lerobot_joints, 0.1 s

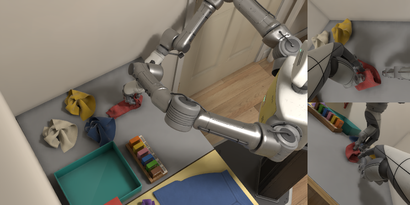R joints 93 58 -110 108 105 1 -11, 672 -96 30, 15 30 -94, 43 84 34, 0, tips 27 86 101, 32 119 131, 5 44 71, -10 41 63. L joints 105 33 -111 73 -89 58 -98, 701 34 48, -17 -5 -98, -94 -29 17, 2, tips 17 -42 134, 25 -59 136, 7 -61 135, -11 -56 132. Torso joints 581. Base. Camera 452 919 1504, 9 -52 -85, -96 -26 6
{"right_j1.pos": 92.6, "right_j2.pos": 58.4, "right_j3.pos": -110.4, "right_j4.pos": 107.9, "right_j5.pos": 105.1, "right_j6.pos": 0.8, "right_j7.pos": -10.9, "right_grip.pos": 0, "right_thumb_x.pos": 27.3, "right_thumb_y.pos": 85.7, "right_thumb_z.pos": 101.5, "right_index_x.pos": 31.5, "right_index_y.pos": 118.7, "right_index_z.pos": 131.1, "right_middle_x.pos": 5.4, "right_middle_y.pos": 43.6, "right_middle_z.pos": 70.5, "right_ring_x.pos": -10.4, "right_ring_y.pos": 40.9, "right_ring_z.pos": 63.2, "left_j1.pos": 105.4, "left_j2.pos": 32.6, "left_j3.pos": -110.6, "left_j4.pos": 73.5, "left_j5.pos": -89.4, "left_j6.pos": 57.9, "left_j7.pos": -98.2, "left_grip.pos": 2, "left_thumb_x.pos": 17.2, "left_thumb_y.pos": -42.1, "left_thumb_z.pos": 133.8, "left_index_x.pos": 25.2, "left_index_y.pos": -59.4, "left_index_z.pos": 135.6, "left_middle_x.pos": 6.7, "left_middle_y.pos": -61.2, "left_middle_z.pos": 135.4, "left_ring_x.pos": -11.4, "left_ring_y.pos": -55.6, "left_ring_z.pos": 131.8, "t1.pos": 581.3, "forward.pos": 0.0, "left.pos": 0.0, "turn_left.pos": 0.0}

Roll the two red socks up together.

{"right_j1.pos": 92.6, "right_j2.pos": 58.4, "right_j3.pos": -110.3, "right_j4.pos": 107.8, "right_j5.pos": 105.0, "right_j6.pos": 0.8, "right_j7.pos": -10.9, "right_grip.pos": 0, "right_thumb_x.pos": 27.6, "right_thumb_y.pos": 85.8, "right_thumb_z.pos": 102.0, "right_index_x.pos": 31.6, "right_index_y.pos": 118.7, "right_index_z.pos": 131.1, "right_middle_x.pos": 5.8, "right_middle_y.pos": 43.4, "right_middle_z.pos": 70.0, "right_ring_x.pos": -10.4, "right_ring_y.pos": 41.0, "right_ring_z.pos": 63.1, "left_j1.pos": 103.9, "left_j2.pos": 33.0, "left_j3.pos": -108.5, "left_j4.pos": 70.6, "left_j5.pos": -84.3, "left_j6.pos": 60.3, "left_j7.pos": -104.3, "left_grip.pos": 0, "left_thumb_x.pos": 18.2, "left_thumb_y.pos": -52.2, "left_thumb_z.pos": 130.8, "left_index_x.pos": 24.0, "left_index_y.pos": -53.0, "left_index_z.pos": 133.4, "left_middle_x.pos": 6.5, "left_middle_y.pos": -57.9, "left_middle_z.pos": 134.1, "left_ring_x.pos": -11.5, "left_ring_y.pos": -54.9, "left_ring_z.pos": 131.7, "t1.pos": 581.3, "forward.pos": 0.0, "left.pos": 0.0, "turn_left.pos": 0.0}
